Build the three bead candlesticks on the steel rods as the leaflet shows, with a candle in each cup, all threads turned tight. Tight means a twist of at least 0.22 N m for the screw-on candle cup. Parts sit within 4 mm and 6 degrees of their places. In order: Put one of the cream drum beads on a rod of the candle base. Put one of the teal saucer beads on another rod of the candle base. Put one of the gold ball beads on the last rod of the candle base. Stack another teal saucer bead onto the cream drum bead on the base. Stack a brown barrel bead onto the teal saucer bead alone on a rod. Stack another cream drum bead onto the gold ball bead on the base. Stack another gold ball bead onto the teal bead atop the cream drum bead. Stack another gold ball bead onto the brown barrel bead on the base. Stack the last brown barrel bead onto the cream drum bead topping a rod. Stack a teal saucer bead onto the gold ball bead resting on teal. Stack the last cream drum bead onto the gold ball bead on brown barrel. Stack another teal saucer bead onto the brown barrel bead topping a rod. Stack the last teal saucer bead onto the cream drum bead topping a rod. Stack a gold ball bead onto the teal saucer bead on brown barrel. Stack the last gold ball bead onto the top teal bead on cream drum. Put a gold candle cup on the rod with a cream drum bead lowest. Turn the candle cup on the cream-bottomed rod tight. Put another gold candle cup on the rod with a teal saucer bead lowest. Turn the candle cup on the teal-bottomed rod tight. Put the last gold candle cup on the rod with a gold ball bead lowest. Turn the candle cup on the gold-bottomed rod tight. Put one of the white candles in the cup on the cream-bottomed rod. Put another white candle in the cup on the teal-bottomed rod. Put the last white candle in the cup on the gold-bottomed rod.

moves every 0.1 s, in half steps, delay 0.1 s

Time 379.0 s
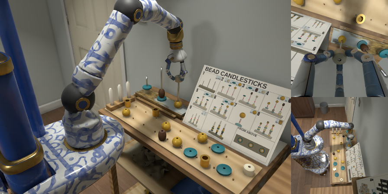C528 R535624522516599500455507589034t500475647i522512646m479512647e481531461

R491540500496500461500
R491542500498500462500
R493542501497500463500e466498535
R493538501499500469500m505498498
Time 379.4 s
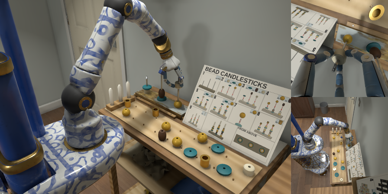C528 R535631522539592498458520589035t500475647i522513647m478513647e474529465

R495540502499500478500
R497550501500500487500
R500558500
R500554500t500504498i499499499m503496498
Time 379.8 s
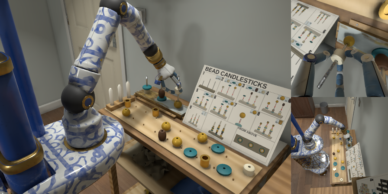C528 R534642522554584497462527588035t500473647i521513646m479514647e471533475

R501538498
R500520500
R500506500
Ri499498501
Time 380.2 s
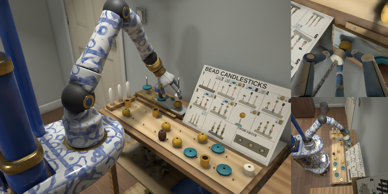C528 R534648522554584497462527588035t500473647i521513646m478513647e472535478

hold
Rt500503499i499498500m502497499
Rt500501500i499500499m501499500
R498500499t500499500i500501499m499500500
Rt500499500i501501499m499501500
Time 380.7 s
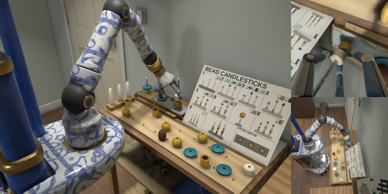C528 R534649522554584497462527588036t500472647i521513646m478513647e472535478

R494498499t500498500i502501500m498501500
R478492501t500497500i503502500m498501500
R460488501499500502500t500498500i502501500
R442492502499502506500t500493499i507504500m493504499
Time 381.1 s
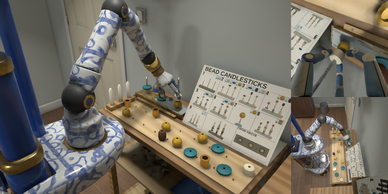C528 R531648522554584497462527588042t500469647i523514646m475515647e471534477

R430500498501502512500t500494499
R414508495503502521500t500496500i506503501m495503500
R397514490504504529500t500499500m498501500
R389514488504506535500
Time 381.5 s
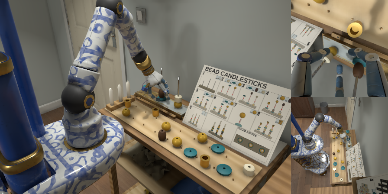C528 R515648521545589498461522589055t500464647i530518646m469518647e467531475

R387512487502506538500i501500500
R388510485502504538500
R388510485502504538500
R388510485503506537500
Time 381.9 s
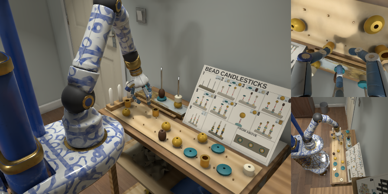C528 R488651518519598499460509591056t500464647i531518647m469518647e466526468

R395510484502506534500
R416510487502502525500
R440512492501502518500
R469508496
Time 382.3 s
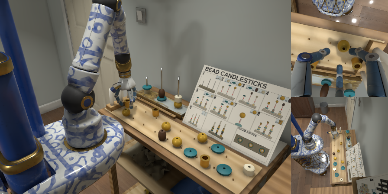C528 R469653515502600499462501592056t500464647i531518647m469518647e466526466

hold
hold
hold
R500518500
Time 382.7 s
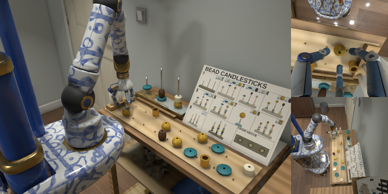C528 R468653515500600499462501593056t500464647i531518647m469518647e467526466

R500536500t500503500i498499500m502498500
R500542500t500502499i497498499
R500538500t500506499i493496498m507496498
R500532500t500500501i500499500m501500500
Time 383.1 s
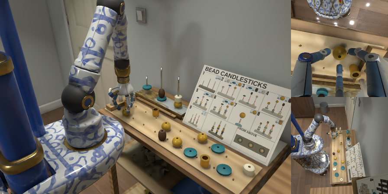C528 R468661515499600499462501593050t500467646i528516646m471516646e469530472

R500526500t500503500i497498500m504498499
R500514500t500500501i501501501m499500501
Rt500503499i497499500m503498500
R500500500t500500501i501501501m499501501
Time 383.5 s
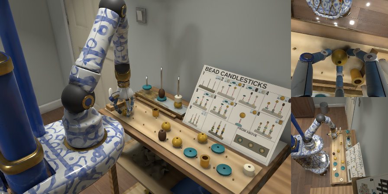C528 R468665515500600499462501593045t500469647i526515646m474515646e469532475

Rt500503500i499499500m501499500
Rt500504500i497498500m504498500
Rt500506500
Rt500505500i496498500m504498500
Rt500502499i498499499m502499499
Rt500504498i494497498m506497498
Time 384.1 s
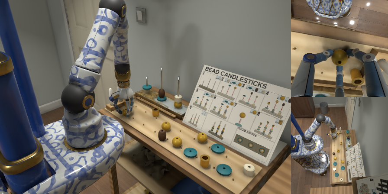C528 R468665515500600499462501593040t500473647i525514647m476514647e469532475

Rt500508497i490494496m510494496
Rt500509497i489494496m511494496
R500496500t500508497
R501478503
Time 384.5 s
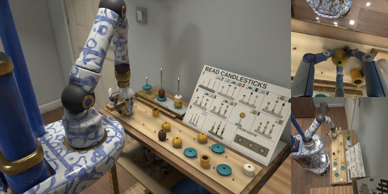C528 R468665515500600499462501593038t500474646i524514646m477514646e469532475

R505458509502498501500
R518440528
R527432550499498502500
R536430570499496502500
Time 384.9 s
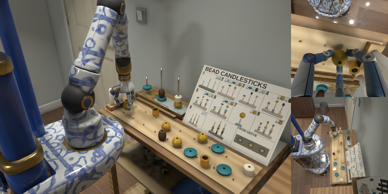C528 R470655519499600500461500592038t500474646i524514646m477514646e469529470

R541432578500496500500
R547434584500496500500
R548438586500496500500
R549444589500496500500
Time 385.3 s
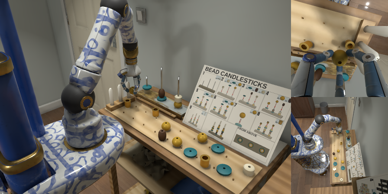C528 R479641536499600499459500591038t500474646i524514646m477514646e472530470

R550448592501494498500
R552452592
R550460592501496498500
R545474583
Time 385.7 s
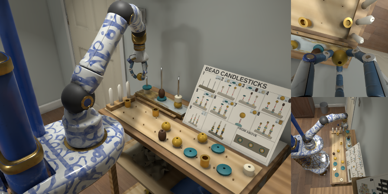C528 R490629557499600499455500589038t500474646i524514646m477514646e476541482

R538490566501498498500
R524502542
R512510521503498499500
R505508509
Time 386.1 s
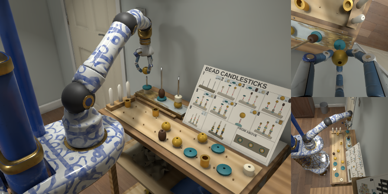C528 R495629566499600499454500589038t500474646i524514646m477514646e478550489

R501504503
hold
hold
R501504498503500499500
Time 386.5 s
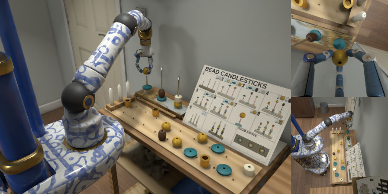C528 R496629567499600500454500589038t500474646i524514646m477514646e478551490

R500508496503500497500
R500514496
R501520498e511506496
R500528500e511512501
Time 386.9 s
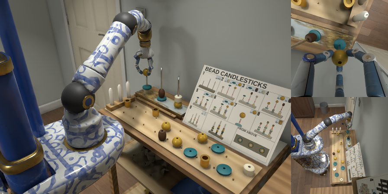C528 R496632567500600501454499589038t500474646i524514646m477514646e479550488

R500536500502500501500
R500552500
R501562498
R500556500t500507498m511494496
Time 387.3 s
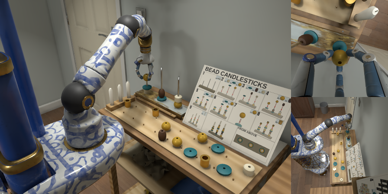C528 R496641567500600502454498589038t500474646i524514646m477514646e480552489

R500538500
R500518500
hold
hold
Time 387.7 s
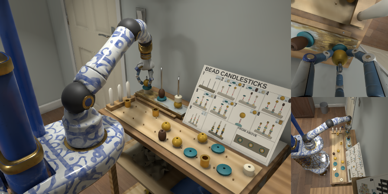C528 R496648567500600502454498589038t500474646i524514646m477514646e481556491

hold
Rt500503499i494497498m506497498
R500492500t500501500i499500500m501500500
R500472500t500499500i501500500m499500500
R499450497
R494430489500502500500t500499500i501500500m500500499
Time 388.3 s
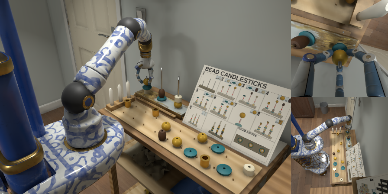C528 R496644567500600502454498589041t500473647i525515647m475514647e481555490

R489422477498504499500t500499500i501501500m499501500
R487430457497506501500t500492500i506504500m494503500
R489446438499506502500t500492500i505503500
R498466415499506502500m495503500
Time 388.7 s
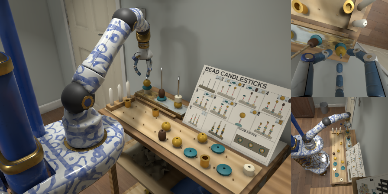C528 R494630560500600502456498590048t500468647i528516647m472516647e478545484

R504482401497508501500i502501500
R515500392497510501500
R520512390497510501500
R526522393497508501500
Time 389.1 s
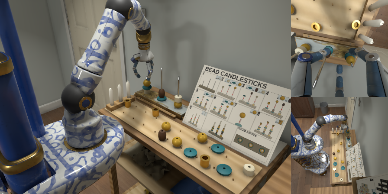C528 R495627540500600502462498592055t500464647i531518647m469518647e476532469

R529528394497508501500
R533534396497510503500
R534536399497510503500
R535540401497510501500
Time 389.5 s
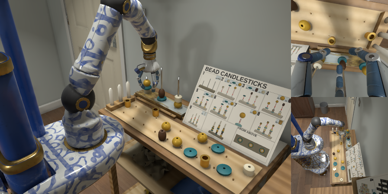C528 R502634516499600501469499595055t500464647i531518647m469518647e474525455

R536542404498510499500
R538544405498508499500
R539546408499508502500
R539548410499508502500
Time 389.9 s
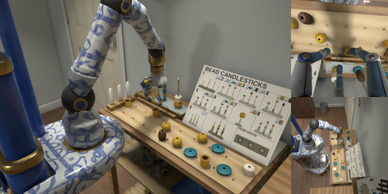C528 R509643498500600501474499597056t500464647i531518647m469518647e476524450

R538548418498506499500
R529542438498504499500
R519532460
R509518480498502499500
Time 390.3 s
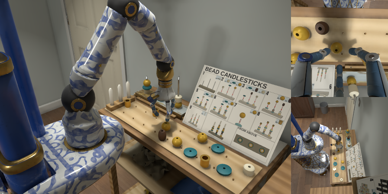C528 R516653483499600500478499598056t500464647i531518647m469518647e483527445

hold
hold
hold
R500518500
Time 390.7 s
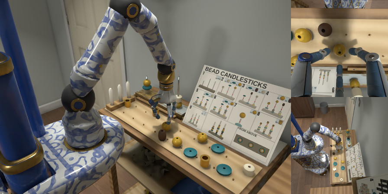C528 R517653482499600500479500598056t500464647i531518647m469518647e483527445

R499536502t500503500i498498500m502498500
R499542502t500502499i497498499m503498499
R500538500t500506498i493496498m507496498
R500532500t500501500i499500500m501500500
